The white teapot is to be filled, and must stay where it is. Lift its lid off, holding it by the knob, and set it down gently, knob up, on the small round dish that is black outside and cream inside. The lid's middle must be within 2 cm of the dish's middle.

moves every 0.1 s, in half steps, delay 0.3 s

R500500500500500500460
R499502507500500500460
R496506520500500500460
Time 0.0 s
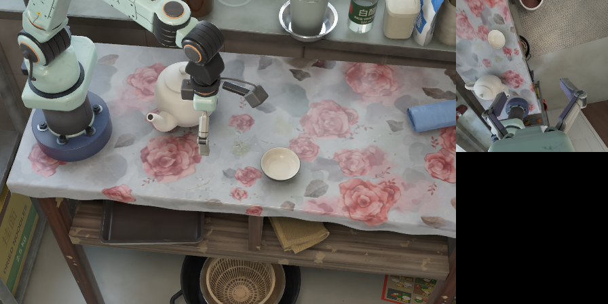C555 R483732421500600500489500401092e429677462

R489510543500500500460
R482518570500500500467
R477524593
R475528607
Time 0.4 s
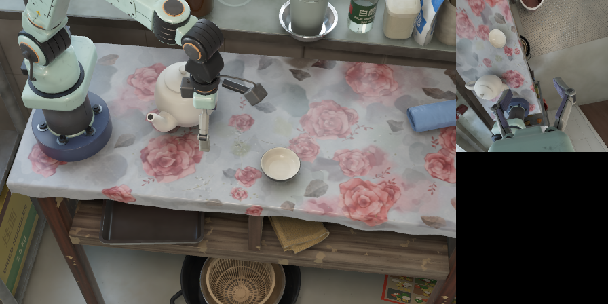C555 R483733423500600500489500401067e429677463

R474530614
R473532617
R472534617
R473536617
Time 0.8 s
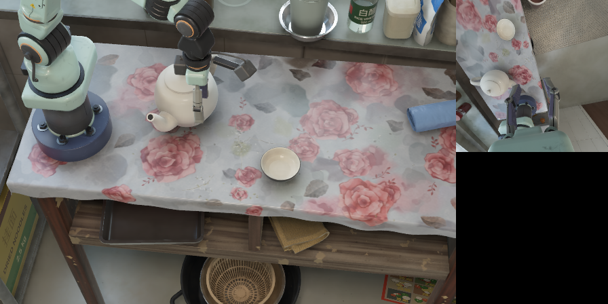C555 R479737440500600500489500401044e422673471

R472538615
R474542614
R473546612
R474550609
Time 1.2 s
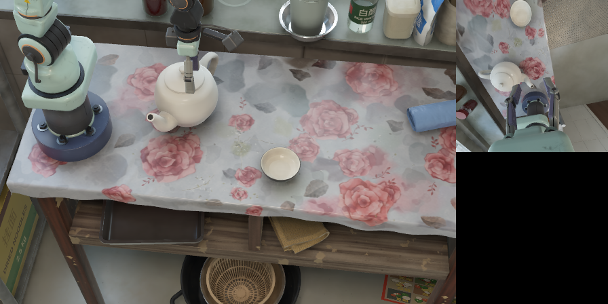C555 R474744462500600499489499401044e413670478

R476556600
R479562587
R484560565
R488552541
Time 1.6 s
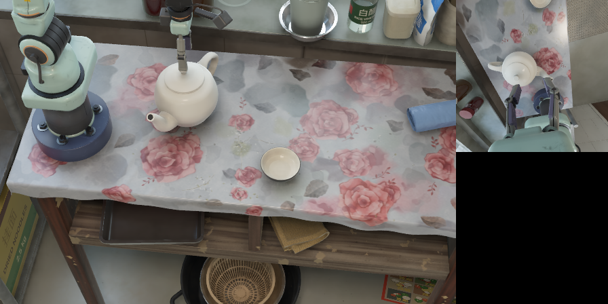C555 R469753483500600499489499401044e409670482

R492538521
R498526510
R500514504
R500508500
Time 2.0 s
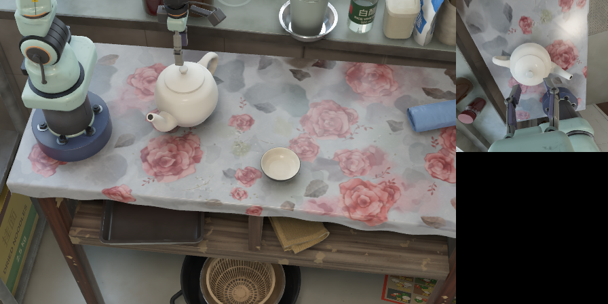C555 R466763494500600500489500401044e414670482

hold
hold
hold
R500514500
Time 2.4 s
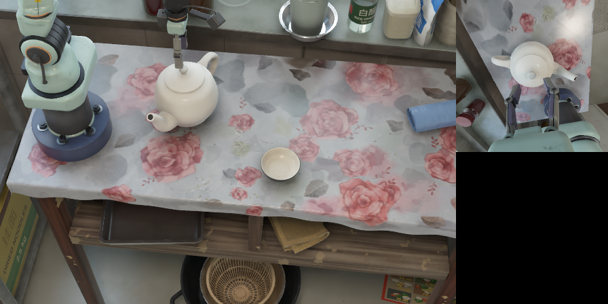C555 R466766495500600500489500401044e417671482

R500528500
R500544500
R500550500
R500542500
R500528500
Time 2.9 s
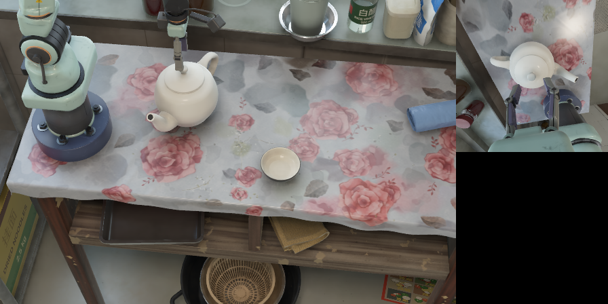C555 R466768494500600500489500401044e419671482

hold
R500504500
hold
R500500500500500500460
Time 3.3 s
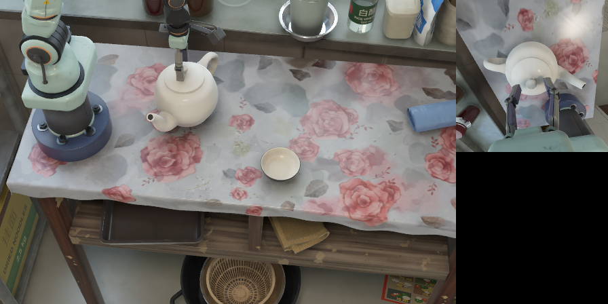C555 R466776494500600500489500401044e425673482

R500500500500500500460
R500500500500500500460
R500500500500500500463
hold
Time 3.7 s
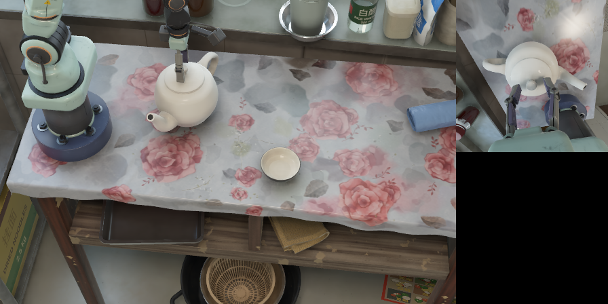C555 R466777495500600500489500401042e426673481

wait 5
R500496500
R500488500
R500474500
R500464500
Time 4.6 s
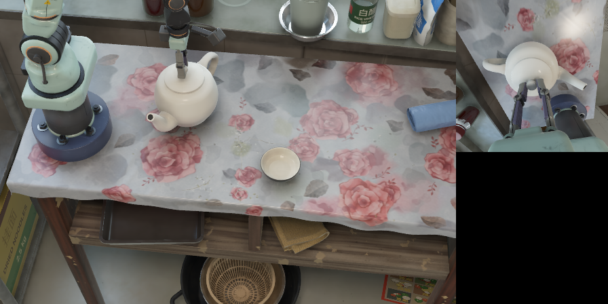C555 R466777495500600500489500401018e426673481

R500456500
R500456500
R500464500
R500476500
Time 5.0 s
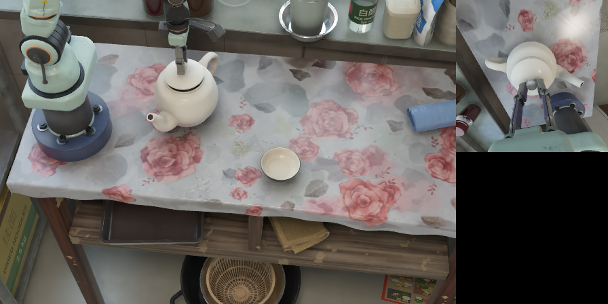C555 R466773494500600500489500401018e422672482

R500488500
hold
hold
hold
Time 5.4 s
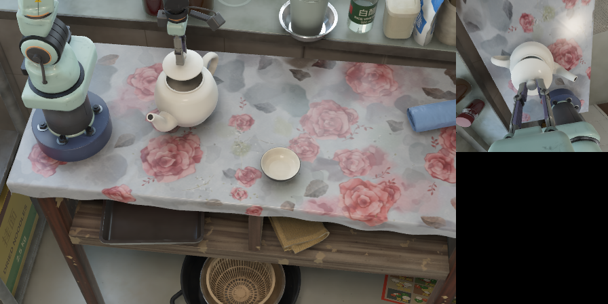C555 R466766494500600500489500401018e416671482

R512500492
R524500480
R546500463
R566500447
R584502434
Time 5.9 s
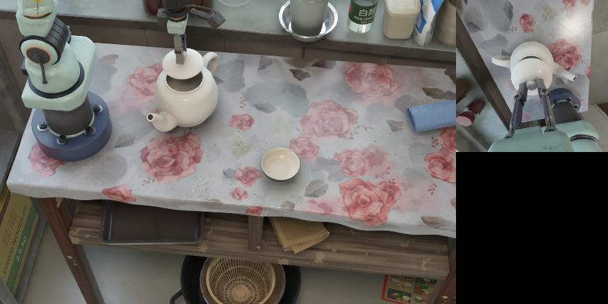C555 R467765494500600500489500401018e418671482

R592504423
R596506422
R596510422
R596514422
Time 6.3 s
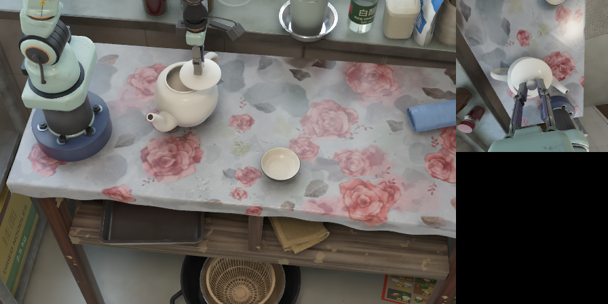C555 R480766484500600500489500401018e428674478

R596520422
R595528424
R590540429
R576556440
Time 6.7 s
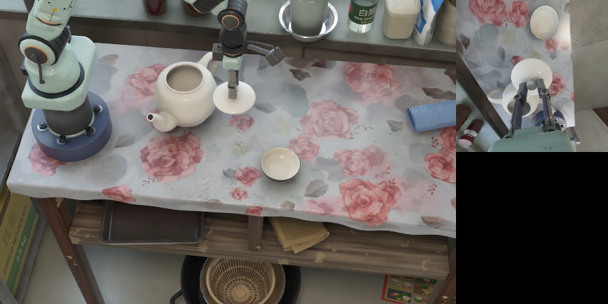C555 R497768469500600500489500401018e443682472

R559568452
R537566471
R519554484
R506536495
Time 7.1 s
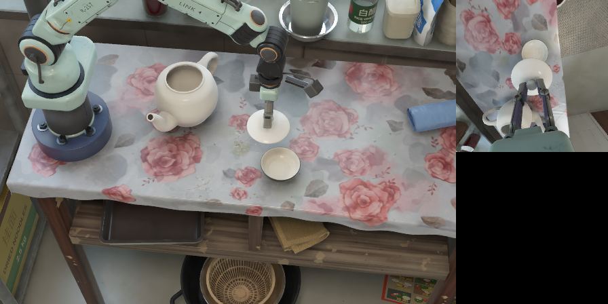C555 R511774457499600500489500401018e453691468

R504522498
R501512502
R501506502
hold
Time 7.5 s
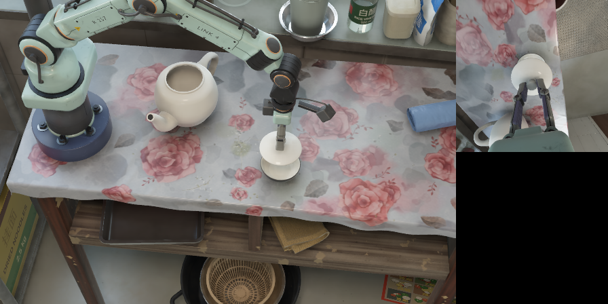C555 R516785453500600500489500401018e460699466

hold
hold
R500508500
R500520500
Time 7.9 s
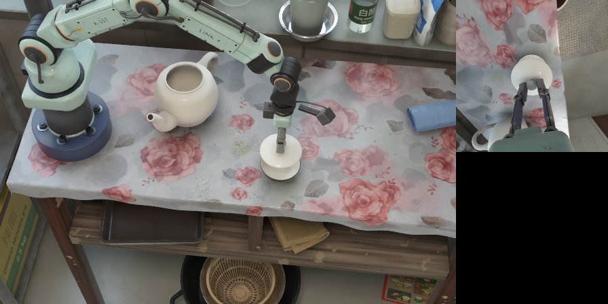C555 R517787453500600500489500401018e460700465

R500536500
R501544502
R500542500
R500534500
R500524500
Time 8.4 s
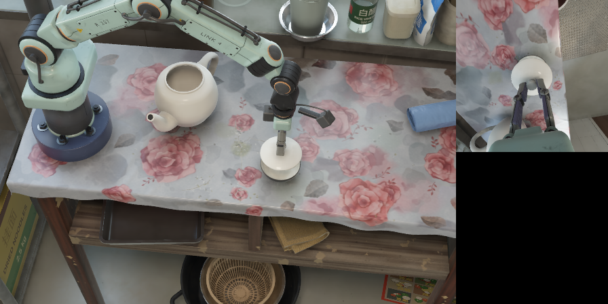C555 R517791453500600500489500401018e462703465

R500516500
R500510500
R500506500
hold
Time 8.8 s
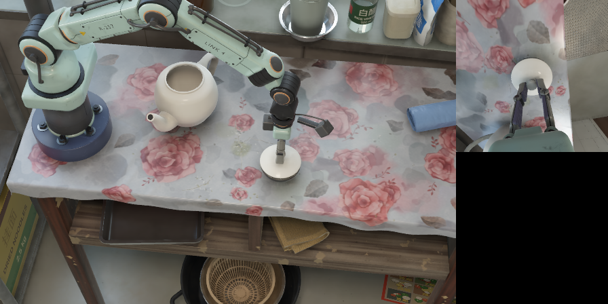C555 R517797453500600500489500401018e464706465

hold
R500502500500500500525
hold
hold
hold
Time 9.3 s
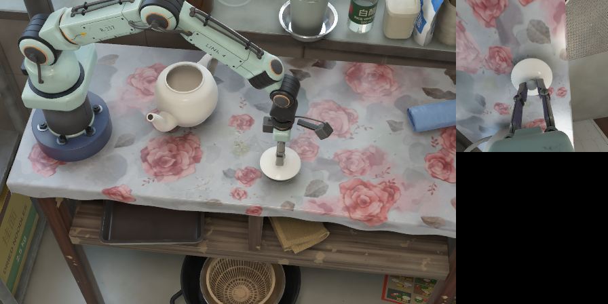C555 R517798453500600500489500401018e464706465

hold
hold
R500498500
R500490500
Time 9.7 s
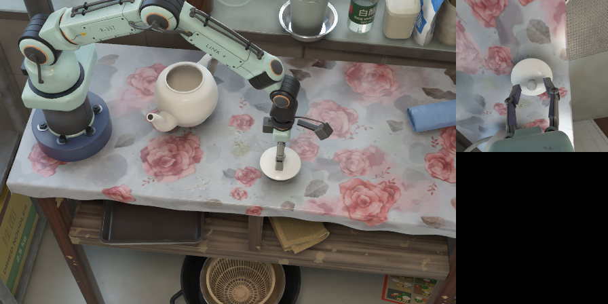C555 R517798453500600500489500401043e464706464

R500478500500500500540
R500456500500500500540
R500436500500500500540
R500416500500500500540
R500406500500500500536
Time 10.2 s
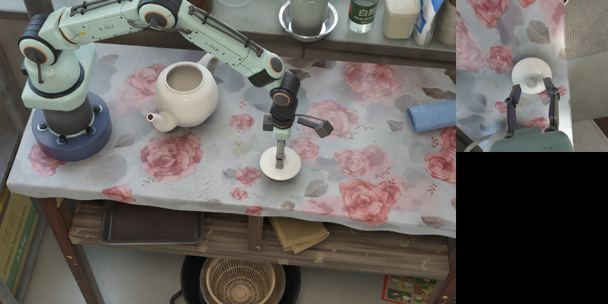C555 R517794453500600500489500401044e463704465

R500412500
R500426500
R500448500
R500466500
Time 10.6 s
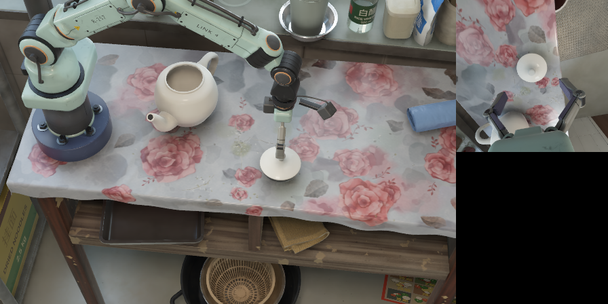C555 R517780453500600500489500401092e459698466

R500484500
hold
hold
hold
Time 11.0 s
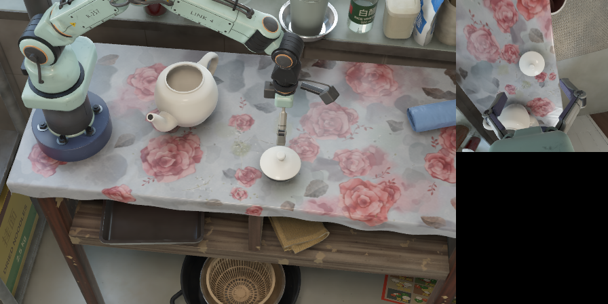C555 R517771453500600500489500401091e456694467

hold
hold
hold
hold
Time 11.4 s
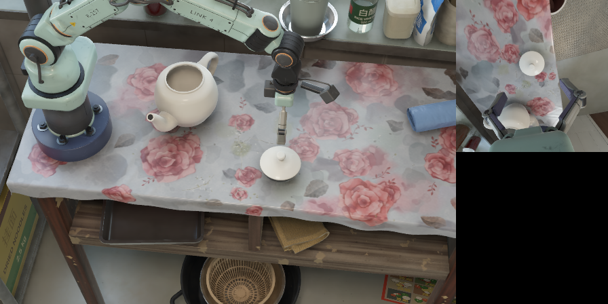C555 R517771453500600500489500401091e456694467

hold
hold
hold
hold
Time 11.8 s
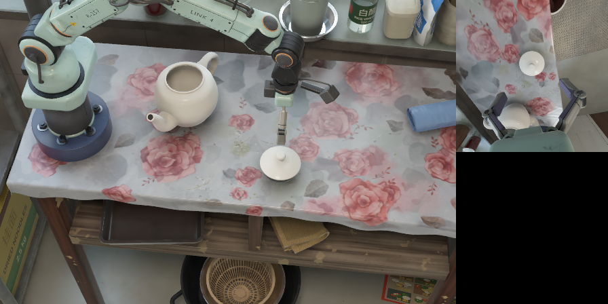C555 R517771453500600500489500401091e456694467

done
